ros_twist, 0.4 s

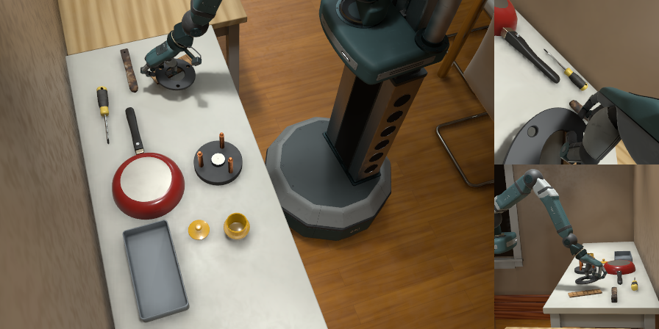R 616 -175 48, 2 -9 -100, 97 -22 4, 13, tips 19 26 108, 17 68 107, 5 40 64. Base. Camera 793 875 1293, -21 -46 -87, -92 39 2

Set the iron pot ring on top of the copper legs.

twist: {linear: {x: -0.003, y: 0.090, z: 0.076}, angular: {x: 0.01, y: 0.04, z: 0.14}}
gripper: {position: 0.000}
thumb: {thumb_x: 0.000, thumb_y: 0.000, thumb_z: 0.000}
index: {index_x: 0.000, index_y: 0.000, index_z: 0.000}
middle: {middle_x: 0.000, middle_y: 0.000, middle_z: 0.000}
cmd_vel: {linear: {x: 0.000, y: 0.000}, angular: {z: 0.000}}
